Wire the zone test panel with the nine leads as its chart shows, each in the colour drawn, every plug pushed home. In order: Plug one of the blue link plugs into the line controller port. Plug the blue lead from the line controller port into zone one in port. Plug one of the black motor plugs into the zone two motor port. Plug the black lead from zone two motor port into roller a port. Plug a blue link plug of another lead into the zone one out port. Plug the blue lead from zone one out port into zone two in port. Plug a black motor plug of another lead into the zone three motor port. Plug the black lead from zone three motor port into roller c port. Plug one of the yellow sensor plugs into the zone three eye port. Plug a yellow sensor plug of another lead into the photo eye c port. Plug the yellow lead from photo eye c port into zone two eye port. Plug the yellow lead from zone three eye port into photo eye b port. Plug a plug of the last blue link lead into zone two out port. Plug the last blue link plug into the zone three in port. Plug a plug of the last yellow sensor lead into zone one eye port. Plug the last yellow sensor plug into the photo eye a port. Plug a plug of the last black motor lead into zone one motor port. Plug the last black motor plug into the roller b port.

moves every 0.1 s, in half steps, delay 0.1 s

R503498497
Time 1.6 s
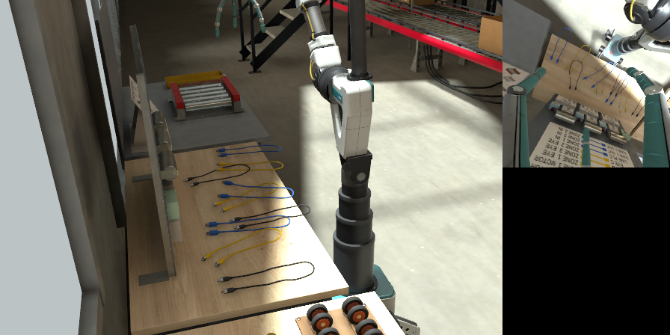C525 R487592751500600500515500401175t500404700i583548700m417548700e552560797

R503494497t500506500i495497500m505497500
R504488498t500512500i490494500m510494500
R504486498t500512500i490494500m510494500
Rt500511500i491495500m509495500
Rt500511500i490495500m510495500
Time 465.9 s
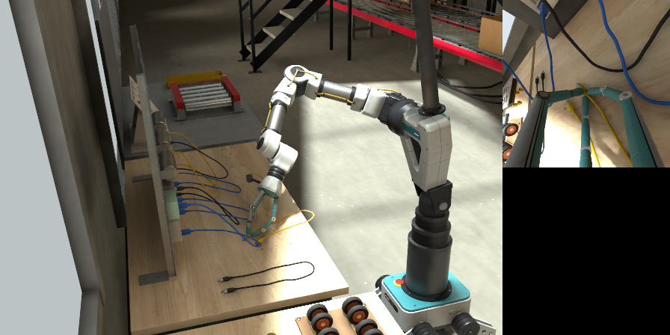C525 R488739639455567441541574553008t500487700i509503699m491503700e539645757

R504506500t500507498i495499498m507498498
R504506500
hold
hold
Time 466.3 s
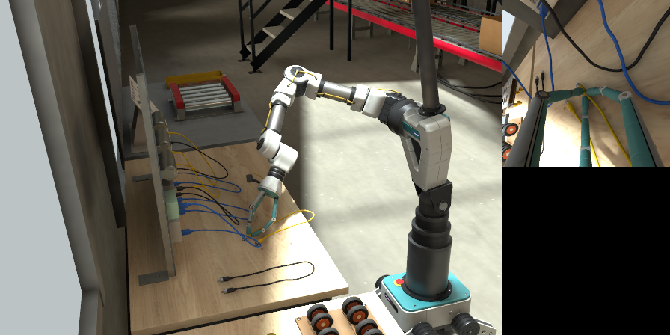C525 R489740639455567441541574553007t500487700i508503699m492502699e539646757

R507486506
R513468512500504500500
R529456529497514503500
R544452545494526507500e516498556
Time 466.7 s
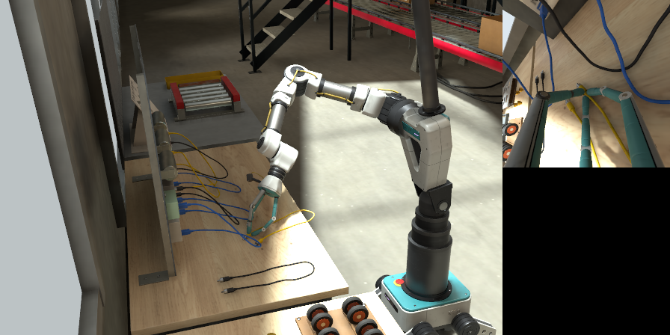C525 R489737641454567442541574553004t500492699i508504699m492503700e541644760

R553452560491536510500t500502499e517512562
R550450568490542513500m507498497e516512556
R534448573492546512500m507498498e513508549
R516446571495548509500e511498528
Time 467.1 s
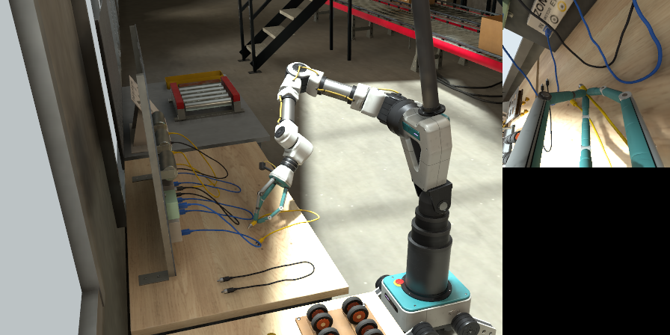C525 R496730651440562449546579541003t500494698i509503699m493503699e543645769

R493448568498548505500e510486509
R470448560499548503500i494498498e507476497
R449450545499542503500
R433454527499536503500
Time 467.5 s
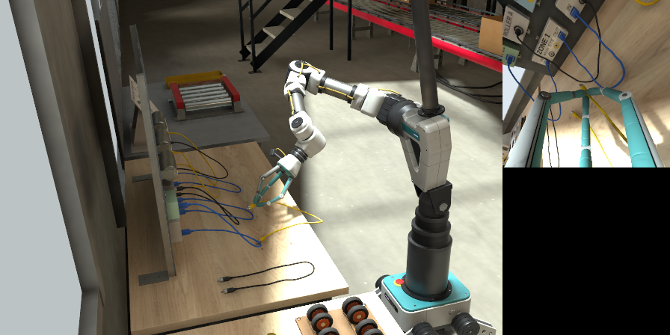C525 R493721664427559466553581525003t500494698i509503699m493503700e545642770

R420466505501526502500
R410476487501518502500e487498462
R405478474499512503500e485500459
R405478470500510504500e484504450
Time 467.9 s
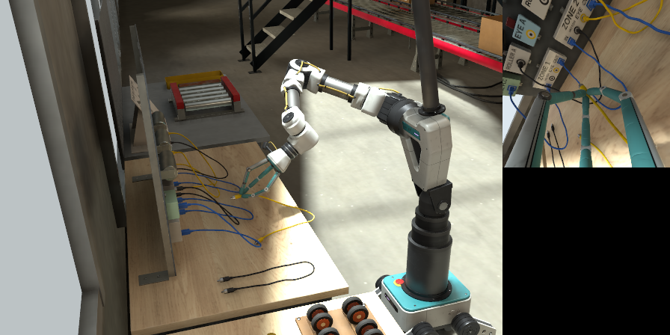C525 R479716665422558477556581517003t500494698i509503699m493503700e543641764

R404480466500510504500e481508449
R406484465500510504500e480516446
R414488464e481518449
R421492465e483520453
